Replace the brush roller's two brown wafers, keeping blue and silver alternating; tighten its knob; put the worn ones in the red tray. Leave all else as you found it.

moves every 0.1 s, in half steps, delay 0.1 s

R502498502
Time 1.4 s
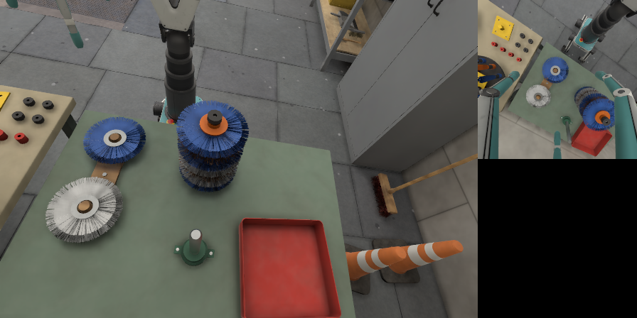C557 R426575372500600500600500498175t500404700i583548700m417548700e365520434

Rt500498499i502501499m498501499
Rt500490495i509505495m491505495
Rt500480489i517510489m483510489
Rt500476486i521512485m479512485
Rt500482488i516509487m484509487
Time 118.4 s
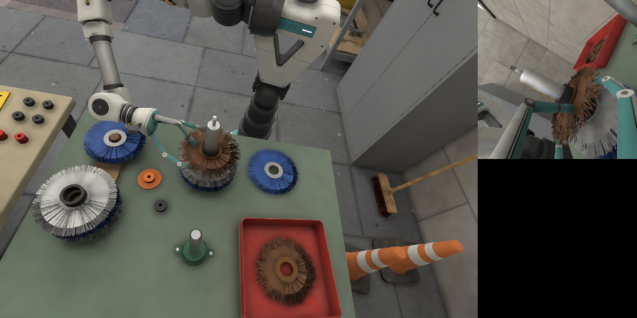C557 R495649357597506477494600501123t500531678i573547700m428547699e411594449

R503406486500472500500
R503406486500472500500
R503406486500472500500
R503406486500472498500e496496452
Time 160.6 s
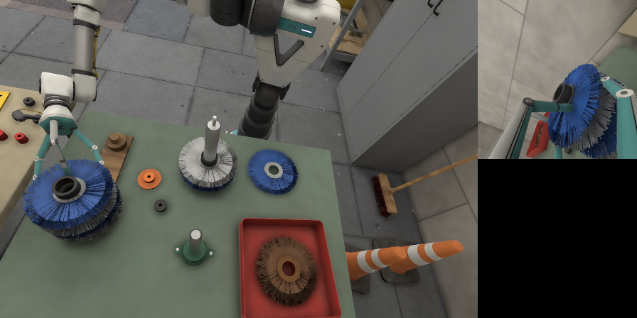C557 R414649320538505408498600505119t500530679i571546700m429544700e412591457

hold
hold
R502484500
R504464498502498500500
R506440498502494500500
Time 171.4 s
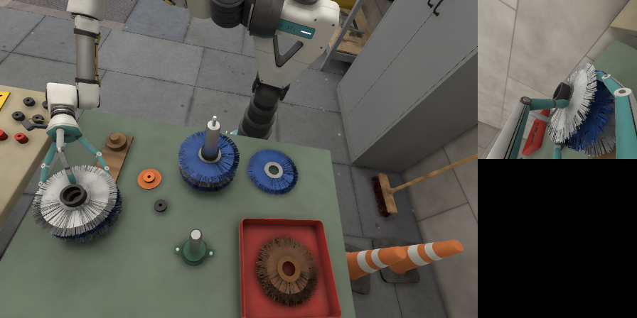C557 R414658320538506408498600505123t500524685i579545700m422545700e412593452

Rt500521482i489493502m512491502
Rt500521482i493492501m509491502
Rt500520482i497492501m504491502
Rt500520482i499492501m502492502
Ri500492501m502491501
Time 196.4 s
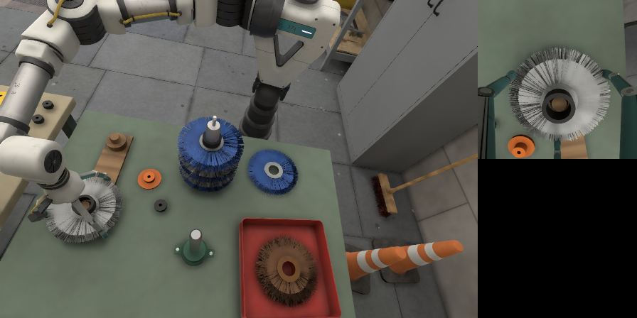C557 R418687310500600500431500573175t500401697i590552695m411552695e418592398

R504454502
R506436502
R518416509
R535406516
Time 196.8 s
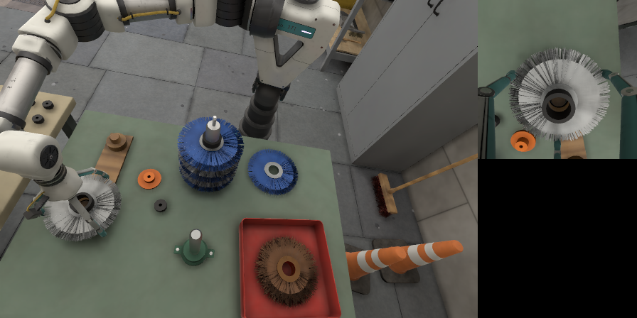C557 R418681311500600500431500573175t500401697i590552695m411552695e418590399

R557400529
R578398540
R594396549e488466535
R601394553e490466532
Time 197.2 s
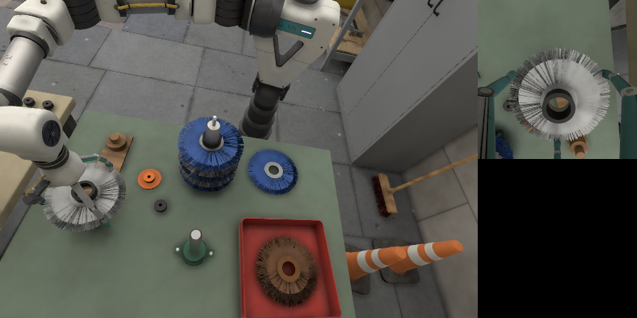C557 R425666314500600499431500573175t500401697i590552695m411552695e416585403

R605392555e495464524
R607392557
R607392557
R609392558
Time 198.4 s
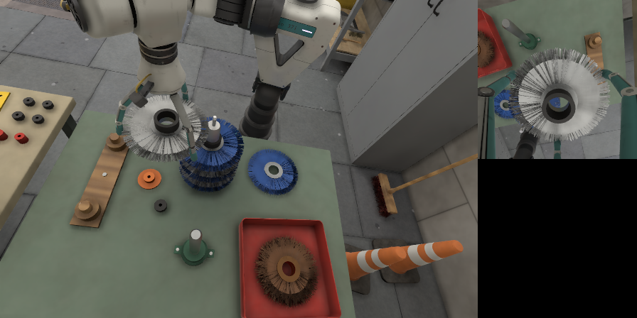C557 R478617342500600499431500573175t500401697i590552695m411552695e419566403

R613492560e526470463
R596506551
R572524538
R549544526
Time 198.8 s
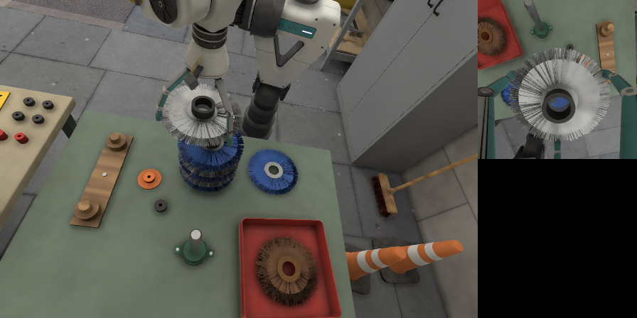C557 R497615351499600499431500573175t500401697i590552695m411552695e424560396

R529556515
R514554509m530485509
R506540504
R504522504
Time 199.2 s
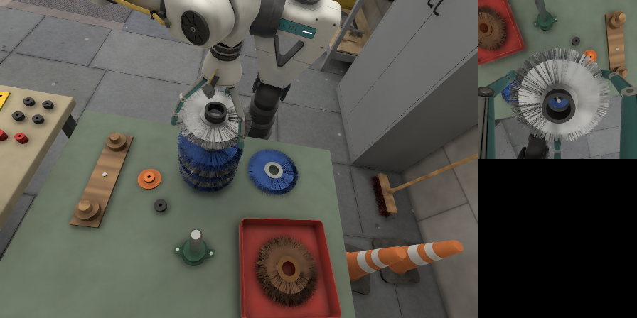C557 R504624355500600500431500573175t500401697i590552695m411552695e425562392

hold
hold
hold
hold
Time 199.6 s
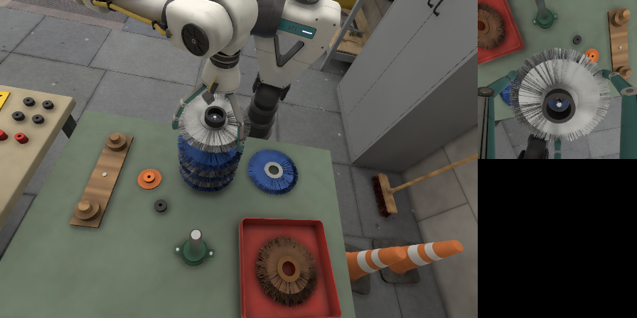C557 R504627355500600500431500573175t500401697i590552695m411552695e424564392

R502506500
R502518498
R502528500
R502534500i470484509m529483509
R502540502
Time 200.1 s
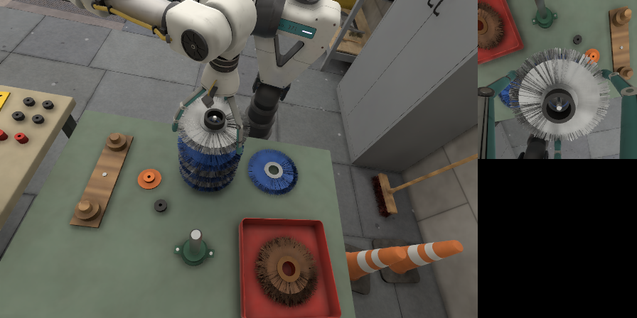C557 R504630355500600500431500573175t500401697i590552695m411552695e424565392

R502546502
R502548502e492520504
R502544502e494516506
R502528500
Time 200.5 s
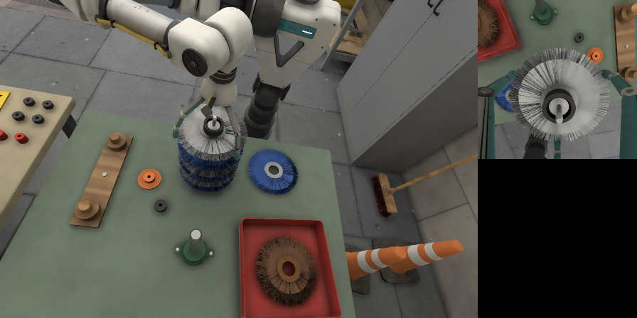C557 R503637355500600500431500573175t500401697i589552695m411552695e423568391

R502514502
hold
hold
hold
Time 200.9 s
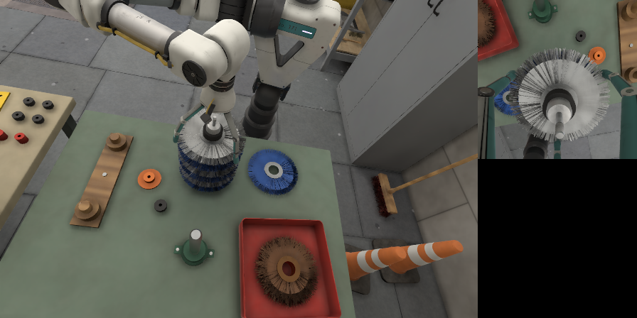C557 R503642355500600500431500573175t500401697i589552695m411552695e423569391

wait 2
R502498500t500510503i486492505m515492505
Rt500499500i500500501m500500501
R502500502t500499499i501501499m499500499
R504494502t500499499i501501499m499501499
R504470502t500499498i501501498m499501498
R510438503t500498498i502501498m498501498
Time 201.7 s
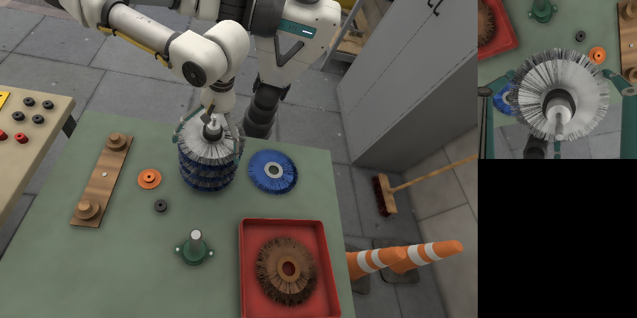C557 R503642354500600500431500573175t500398696i591553694m408553694e423570391

R526414503t500489493i508504493m493504494
R546402506t500485491i511506492m490506492
R572400508e544438458
R592400511t500494496i504502497
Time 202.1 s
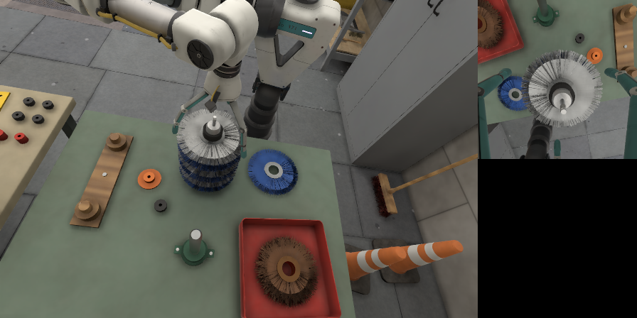C557 R506630355500600500431500573175t500388689i598557688m402556688e426564389

R601412513t500498499i501500499
R607428513
R613456514
R619486514t500499500e589458434
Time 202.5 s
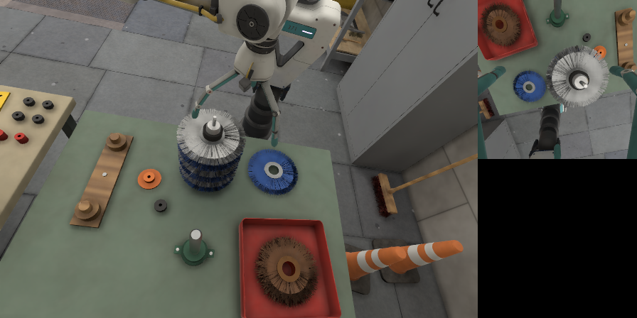C557 R522616356500600500431500573175t500382685i602559685m398559685e437553379

R625520514
R627548516
R629566517
R627576514
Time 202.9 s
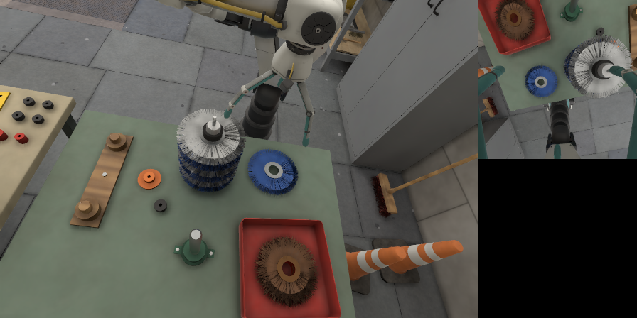C557 R541617358499600500431500573175t500381685i602559685m398559685e454546367

R611578514
R593580513
R564584509e560526463
R538588506e538538470
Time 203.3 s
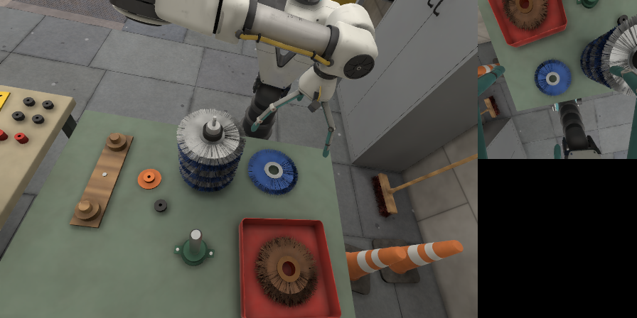C557 R560630360499600500431499573175t500381685i602559685m398559685e473548355

R518590505e521540477
R506590502
R502590502
R502590502
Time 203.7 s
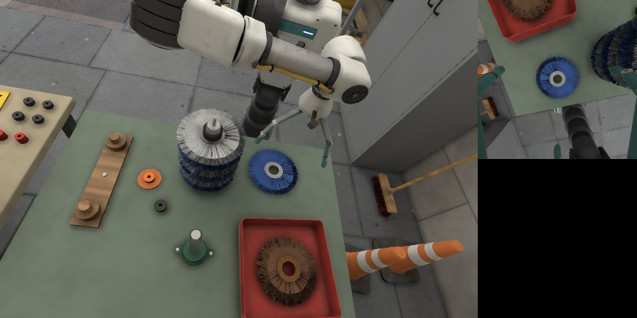C557 R565645361500600500431500573175t500381685i602559685m398559685e479554350

R502590502
R502588502
R502588500
R502588502
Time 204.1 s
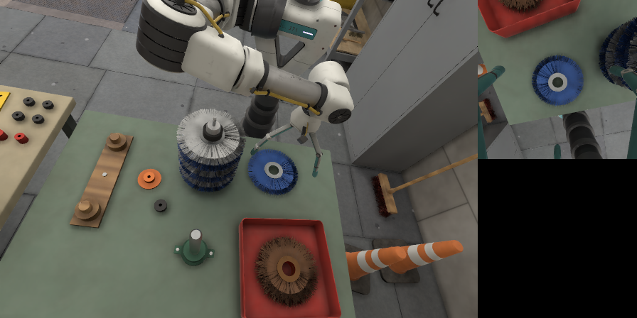C557 R565660361500600500431500573175t500381685i602559685m398559685e481563347

R502590502
R502590502
R502590500e513550489
R502586500
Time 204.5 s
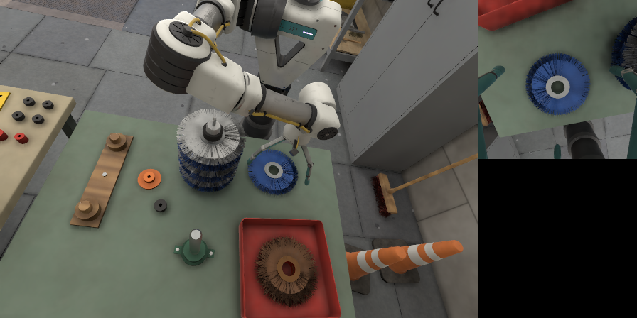C557 R565675361500600500431500573175t500381685i602559685m398559685e484572344

R502576500
R502562502
R502540502
hold
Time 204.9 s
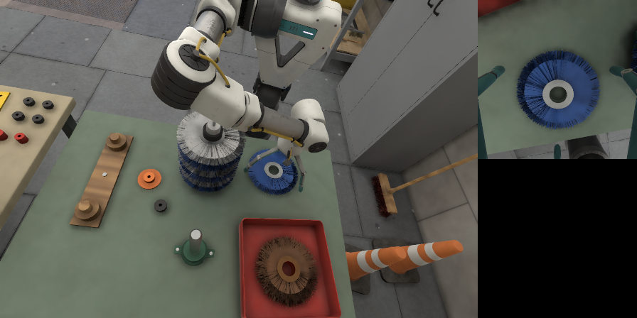C557 R565688361500600500431500573175t500381685i602559685m398559685e486579343

hold
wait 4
R500500500
hold
hold
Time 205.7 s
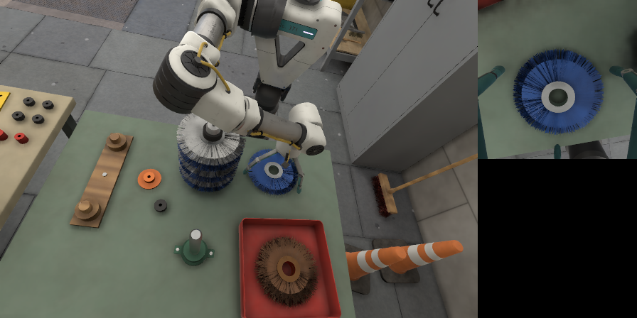C557 R565691361500600500431500573175t500381685i602559685m398559685e487581342

hold
R504508502t500502501i498499502m502499502
R504514502t500504503i496498504m504498504
R504514502t500504502i495497504m506497504
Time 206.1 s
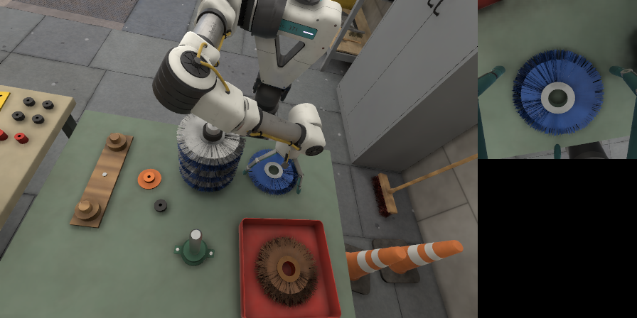C557 R565692361500600500431500573175t500382686i601559686m398559686e487581342

R504508502t500505503i494497505m506496505
Rt500507504i495497504m505497504
R502500502t500505504i496498504
Rt500504504i495497504m504498504
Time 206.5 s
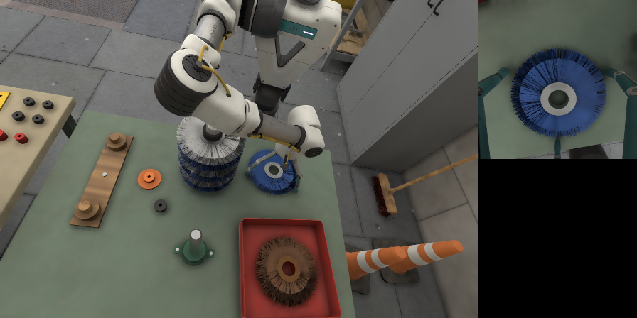C557 R565693361500600500431500573175t500390691i595555691m405555691e487583342

Rt500504503i495497503m504497503
Rt500506504i494497504m505497504
Rt500507504i496497503m506497504
Ri501500500
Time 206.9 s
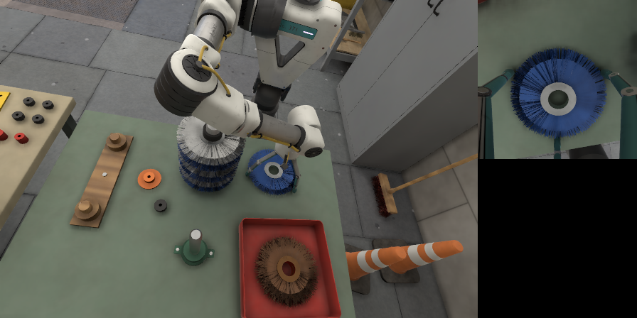C557 R565693361500600500431500573175t500396695i590552695m410552695e487583342

Rt500506503m506497503
Rt500506503m502499501
Rt500506502i491495504m510494504
Rt500514504i479489508m521487507
Rt500523506i469483510m532480510
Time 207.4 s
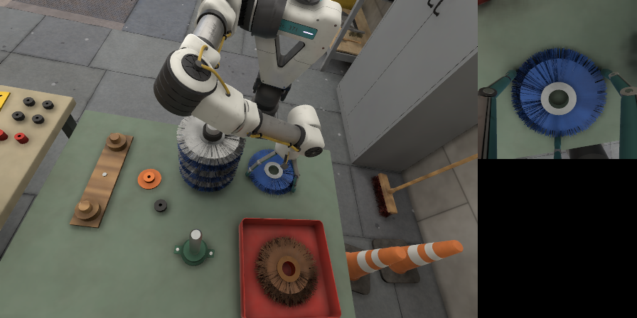C557 R565693361501600500431500573175t500399697i590552695m412552697e487583342

Rt500524506i469483509m533480509
hold
Ri470482509
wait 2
R502498502
R502492502
R502482502
R502468500
R502448500
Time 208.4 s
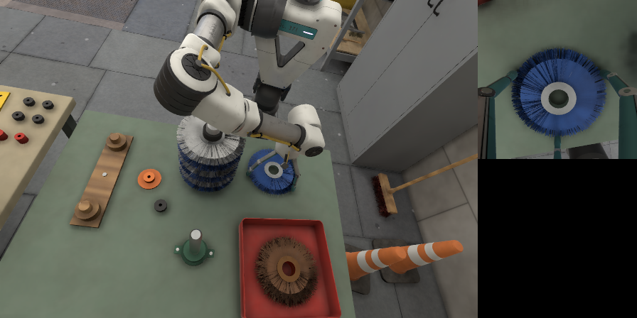C557 R565692361500600500431500573175t500401697i589551696m413551697e487582342

R502430502
R502418502e484448509
R502410502e481444511
R502406502e481444513
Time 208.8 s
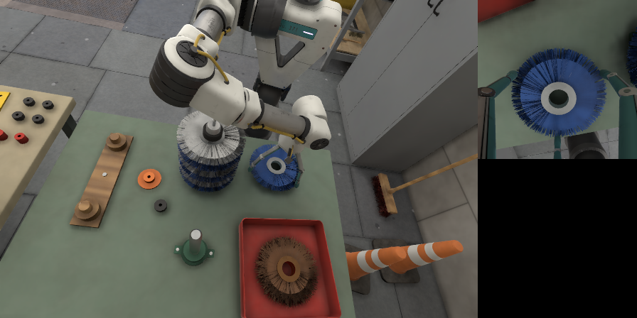C557 R565683361500600500431500573175t500401697i589551696m413551697e485576343

R502404502e479446515
R504404502e481444517
R502404502
R502404502
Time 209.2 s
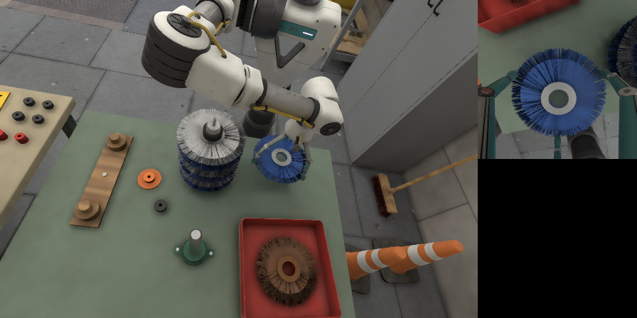C557 R565667361500600500431500573175t500401697i589551696m413551697e483566346

R502406502i470483509m532479509
R502404500
R504404502
R502404502
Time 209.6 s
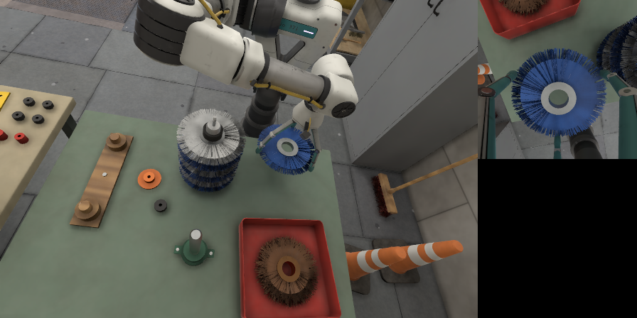C557 R565652361500600500431500573175t500401697i589551696m413551697e480558349

R498404502
R482406499
R464408498
R434414495
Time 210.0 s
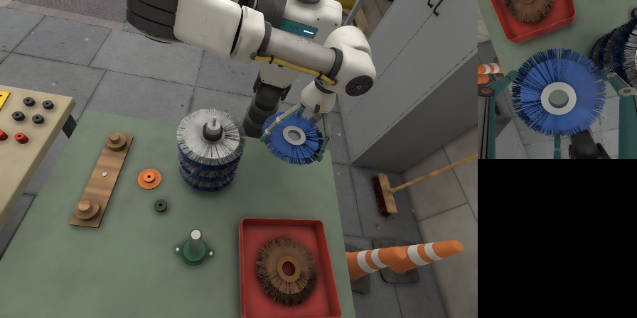C557 R564636361500600500431500573175t500401697i589551696m413551697e477551352

R410418493e401478559
R390418490
R382420492
R394432493
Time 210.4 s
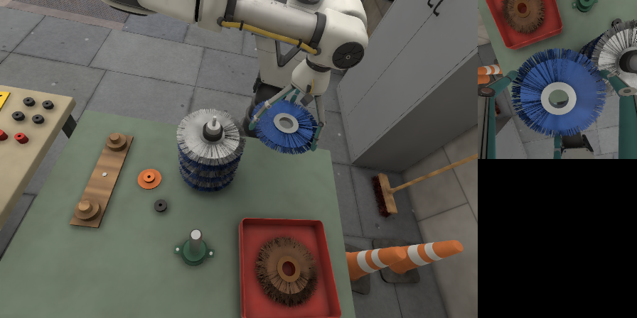C557 R551622359500600500431500573175t500401697i589551696m413551697e462547361

R406448493
R410468493
R400482491e414526570
R384492490e408536581
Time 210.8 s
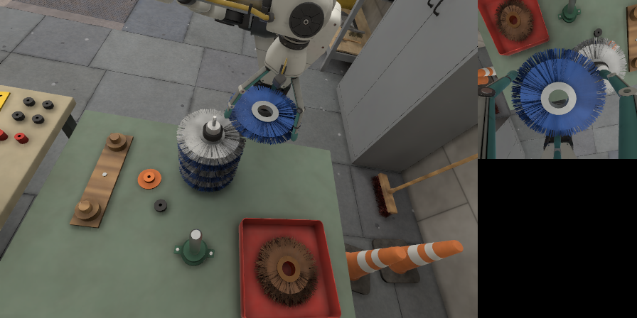C557 R533613358501600500431501573175t500401697i589551696m413551697e446548372

R374498490e405542591
R384504492
R402512493
R432532495
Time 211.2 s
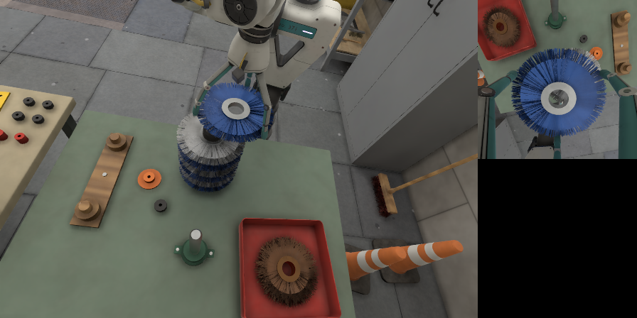C557 R514612356501600500431501573175t500401697i589551696m413551697e431554386

R458550496
R480560499t499523506i471484508m533480509
R494554500t499523506
R500534502t499522506
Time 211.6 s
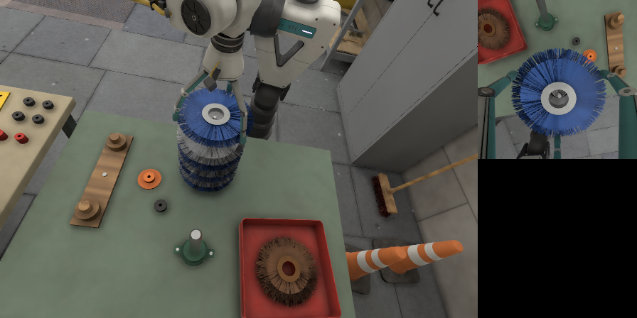C557 R504620355500600500431500573175t500401697i589551696m413551697e425561392

R502516502t499522506
Rt499522506
Rt499522506
Rt499522506
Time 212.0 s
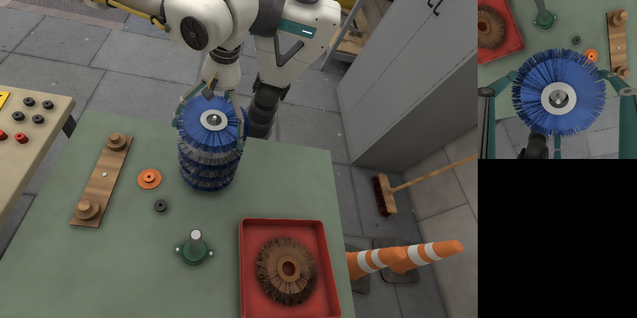C557 R503624355500600500431500573175t500401697i589552696m413551697e424563392

Rt499522506
R504502502t499522506
R504514502t499522506
R504524502t498522506
R504530502t498522506
R502526502t498522506
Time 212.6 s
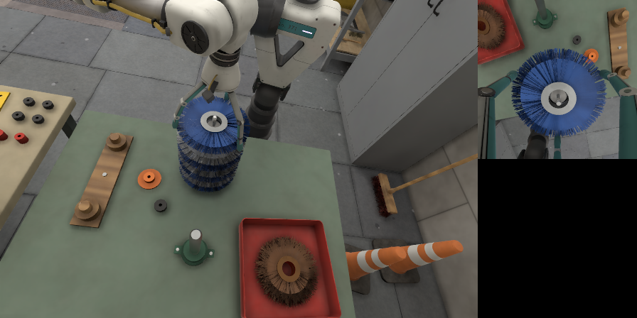C557 R504627355500600500431500573175t500401697i589552696m413551697e424564392

Rt498522506
Rt498522506
Rt498522506
Rt498522506
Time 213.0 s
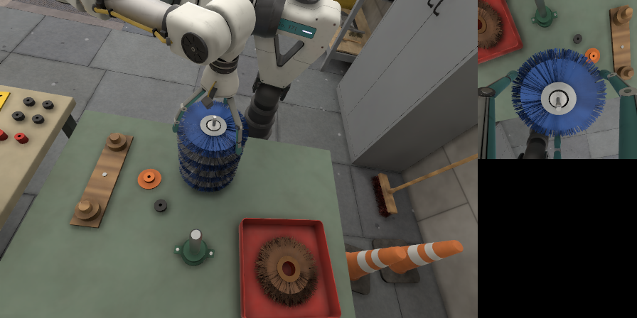C557 R503630355500600500431500573175t500401697i589552696m413551697e424566392

Rt498522506
R504498502t499517505i479488507m525484508
Rt499506502i493496503m508495503
Rt500499500i501500500m499500500
Rt500499499i501501499m499501499
Rt500498499i501501499m499501499
Rt500498498i502501498m499501498
Rt500494496i505502496m494503495
Rt500487491i509505492m490505491
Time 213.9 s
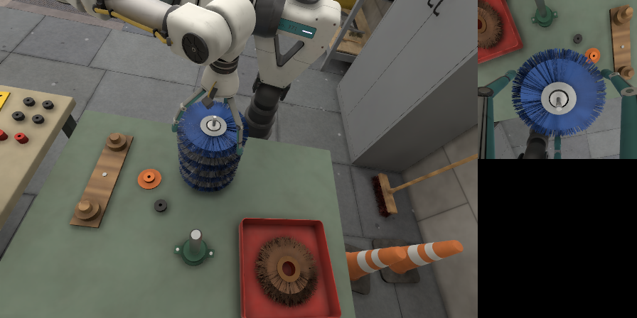C557 R504630355500600500431500573175t500398696i591553694m410552695e424566392

Rt500483490i512507490m486507489
hold
hold
Rt500498499
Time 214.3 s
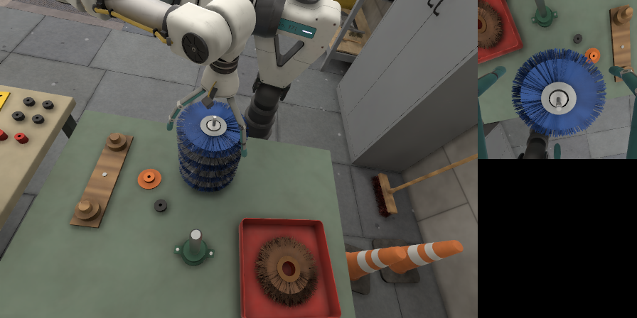C557 R504630355500600500431500573175t500381685i603560684m397559684e424566392

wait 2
R502470500t500506503i495497504m505497504e497488510
R502440500t500512508i490494509m510494509e501472512
R504414500t500512508i490494509m511494509
R502408502t500511508i489494509m511494509
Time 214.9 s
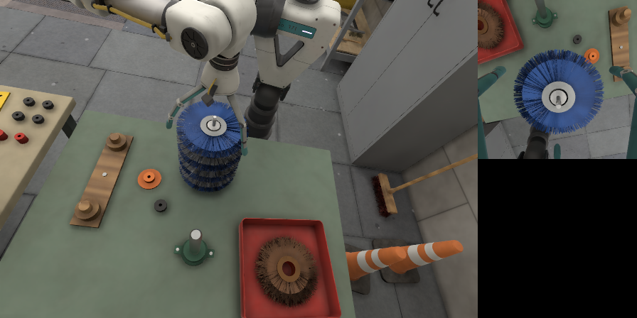C557 R503627355500600500431500573175t500386688i600558687m400557687e424564392

R490420499t500512507i488493508m512494508
R474436495t500513506i488493506m511494506
R452462490t500513504i489493504m511494504
R431484482t500510502i491495502m509494502
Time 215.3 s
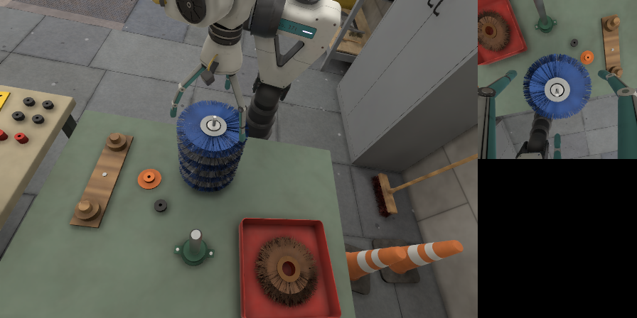C557 R502613355500600500431500573175t500402698i585549698m415550698e425559394

R405512475t500511500i491495500m510494500
R383532470t500511500i490494500m510494500e456546576
R373548470t500511500i490494500m510495500
R377562470t500512500i490494500m510494500
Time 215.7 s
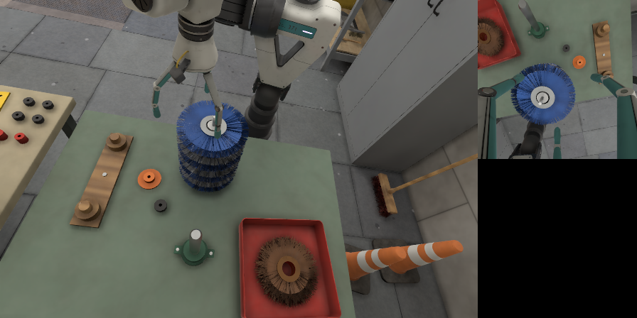C557 R488614351500600500431500573154t500417700i572542699m428541700e419564402

R395582475t500512500i490494500m510494500
R415602478t500511500i490494500m510494500
R439622485t500512500i490494500m510494500
R454638490t500512500i489494500m510494500
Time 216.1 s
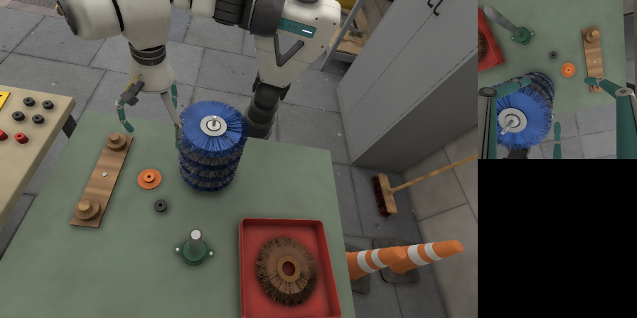C557 R469626346501600500431500573124t500432700i560534699m440534700e414572413

R466648492t500511500i489494500m510494500e488548529
R468652492t500512500i489494500m510494500e493542522
R470652494t500512500i490494500m510494500e495540516
R470652494t500512500i490494500m510494500e495542514
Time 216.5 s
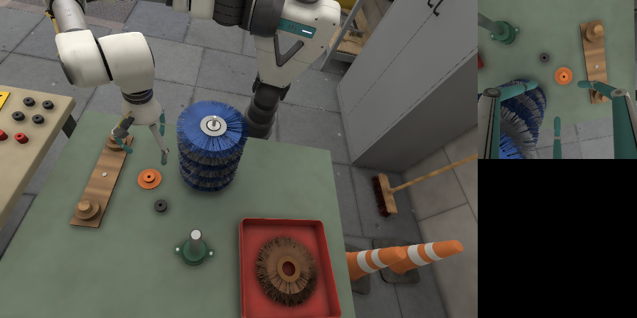C557 R461651344500600501431500573094t500447700i546527699m453527700e412580417

R474644495t500512500i490494500m510494500e498540506
R478632497t500510500i490494500m511494500e500536500
R488606499t500505500i496498500m504498500e500530498
R494578500t500503500i496498500m505498500e500524498
